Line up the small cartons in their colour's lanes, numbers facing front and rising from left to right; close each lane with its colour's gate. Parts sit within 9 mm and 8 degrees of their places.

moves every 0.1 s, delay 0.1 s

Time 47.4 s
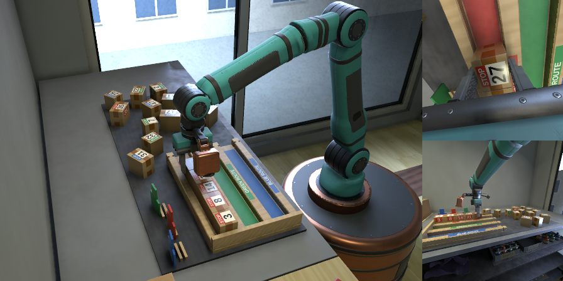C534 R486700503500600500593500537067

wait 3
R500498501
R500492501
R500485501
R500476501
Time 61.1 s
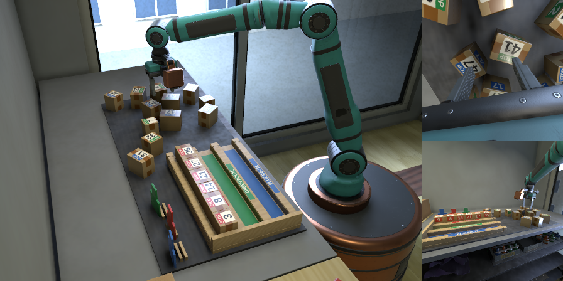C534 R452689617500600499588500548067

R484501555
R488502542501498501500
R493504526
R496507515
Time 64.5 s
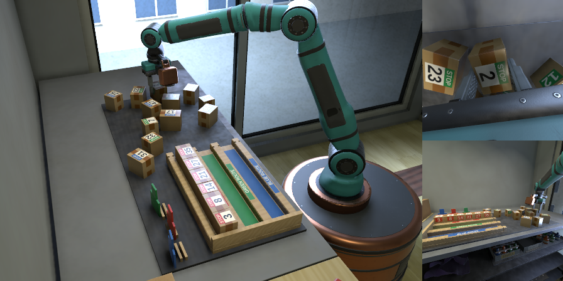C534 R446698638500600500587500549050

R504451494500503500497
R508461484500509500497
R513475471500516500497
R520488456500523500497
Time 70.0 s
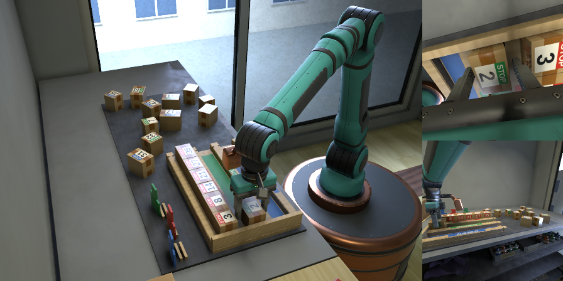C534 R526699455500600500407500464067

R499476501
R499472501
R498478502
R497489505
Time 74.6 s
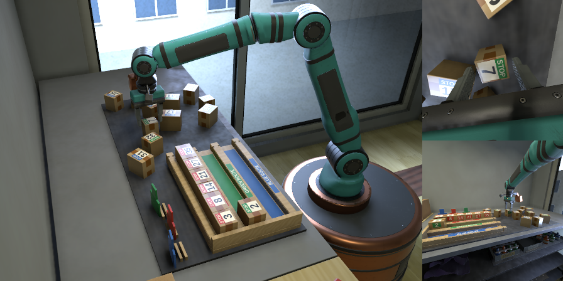C534 R445701570500600500409500458067

R501505501
hold
hold
R500499501500500500481
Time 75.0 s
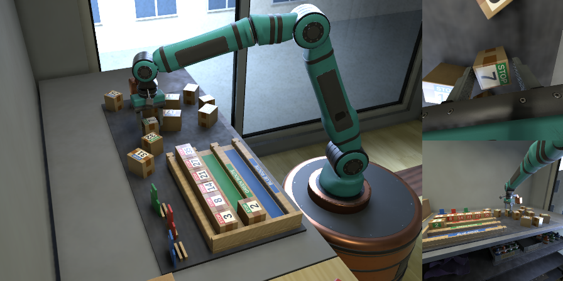C534 R445703570500600500409500458067

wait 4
R501500501500500500497
hold
hold
R501492501500500500497
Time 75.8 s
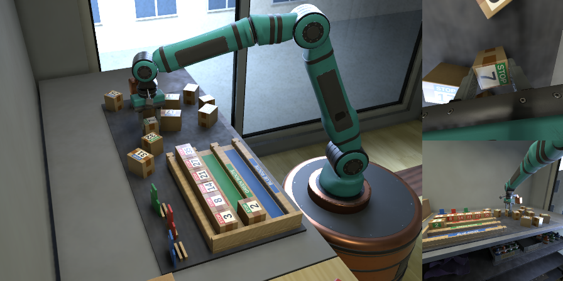C534 R445703570500600500409500458050

R501482500500500500497
R502465498500500500497
R505453494500500500497
R513449485500500500497
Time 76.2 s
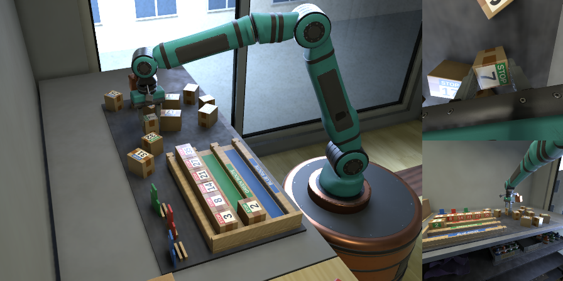C534 R446695569500600500409500458050

R522454474499500500497
R532469460499501500497
R540483450500501500497
R546494442500501500497
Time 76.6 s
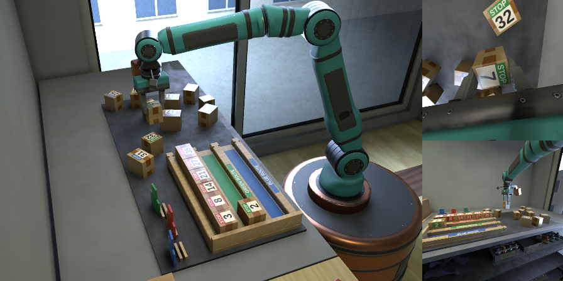C534 R454680558500600500409500459050

R548498439500501500497
R548500438499501500497
R548500437499501500497
R549500438499501500497
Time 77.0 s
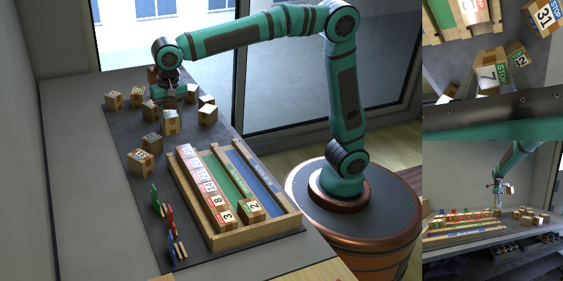C534 R471679536499600501408500460050

R549500438500501499497
R549500438499501499497
R548500437499501499497
R548500437499501500497
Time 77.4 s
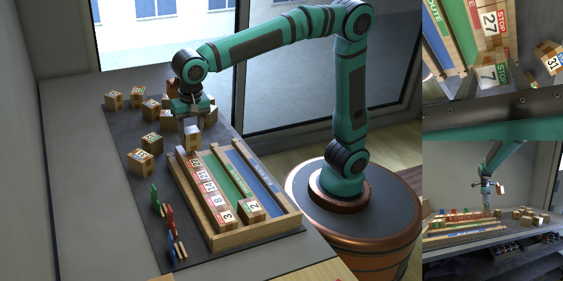C534 R489679512499600501408500461050

R548500437499502500497
R548500437499502500497
R547501438499501499497
R543506443500501499497
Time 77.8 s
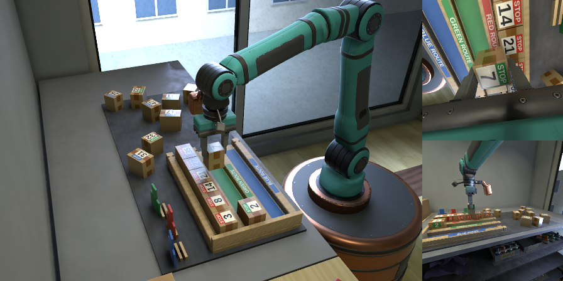C534 R506679489499600501407499463050

R537512451
R528522463
R519528475
R510528488
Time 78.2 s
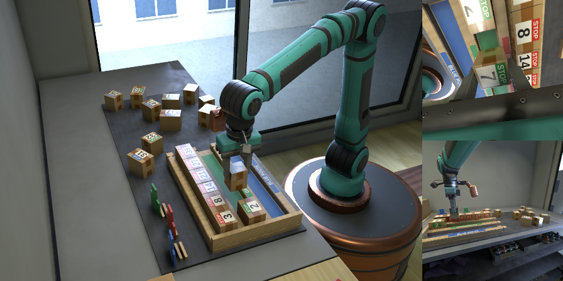C534 R519685472499600501407500464050

R503520496
R500511500499500500500
hold
hold
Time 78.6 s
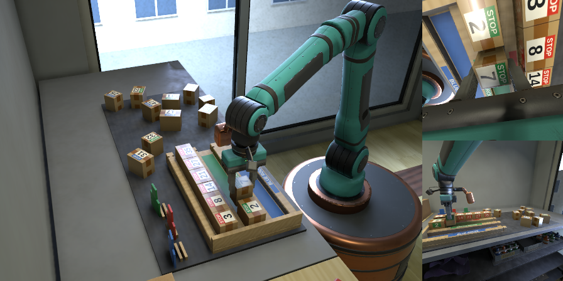C534 R521691470500600500407500464050

hold
hold
hold
R498501501
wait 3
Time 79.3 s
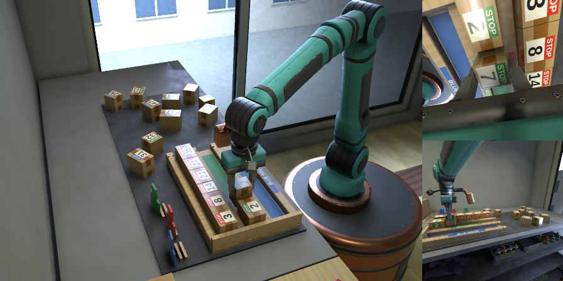C534 R520692470500600500407500464050

R501503500
R502508499
R502515497
R502519496
R502517496
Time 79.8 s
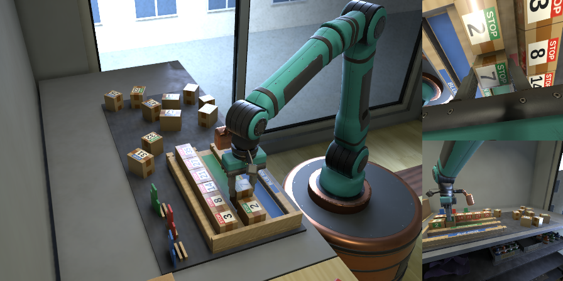C534 R521695469499600500407499464050

R501512498
hold
R500502501
hold
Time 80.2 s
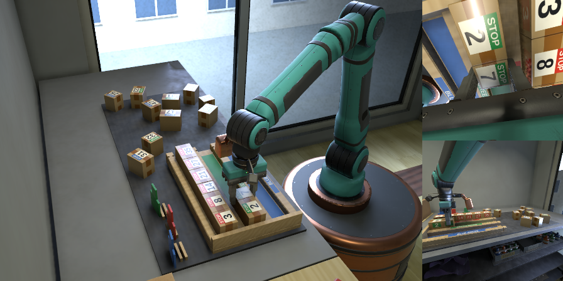C534 R522699468499600500407500464050

hold
hold
R499500501500500500517
hold
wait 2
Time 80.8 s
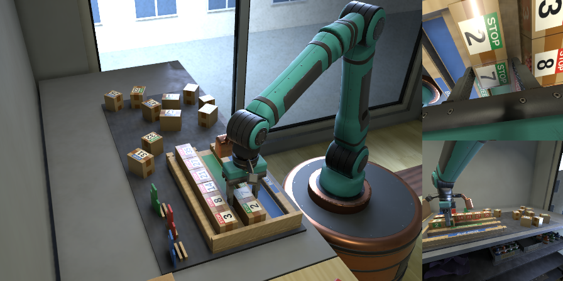C534 R521699468499600500407499464067

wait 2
R500498500
R500493500
R500486501
R500477502
R499473503500499500500
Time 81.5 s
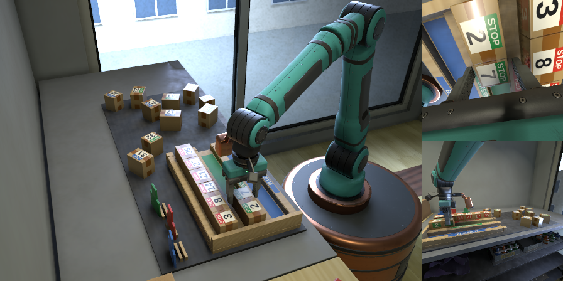C534 R522696468499600500407499464067

R497479510500496499500
R494489519500492499500
R491496534500486500500
R488499547500481500500
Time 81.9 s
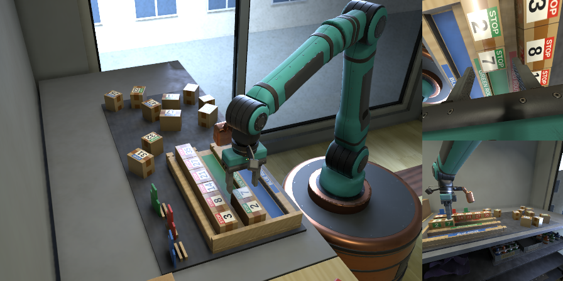C534 R520690472500600500409500458067

R485499560500475500500
R483500568500472500500
R482500573500470500500
R481500575500469500500
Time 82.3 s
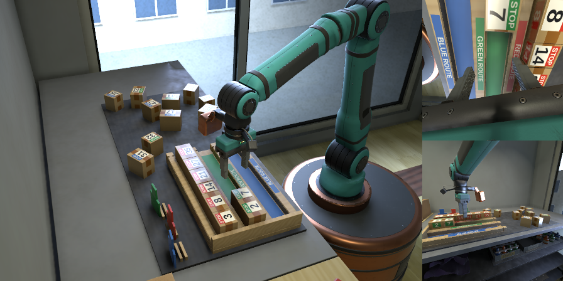C534 R515689494500600500427500432067

R481500575500469500500
R481500575501469501500
R481500575501469501500
R481501575501469501500
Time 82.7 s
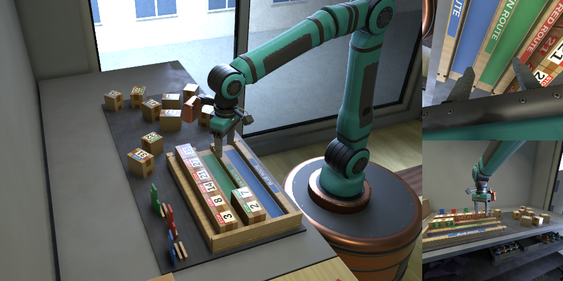C534 R509689521500600499459500409067

R481501575501469500500
R480501575501469500500
R480501575501469500500
R480500575500469501500
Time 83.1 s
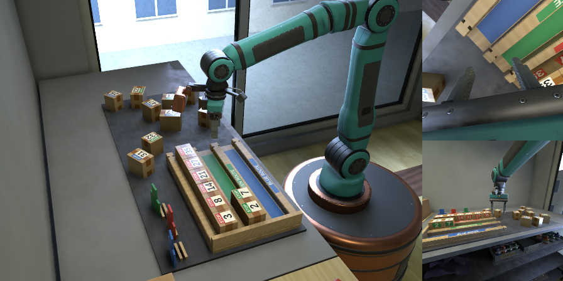C534 R502689548500600500497500400067

R481500575500469501500
R481501575501469500500
R480501575501469500500
R480501575501469500500
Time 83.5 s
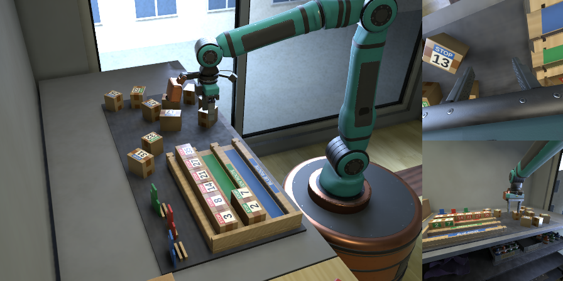C534 R496689575500600499536499407067

R480501576501469500500
R480501576501469500500
R480501576501469500500
R480501575501470500500
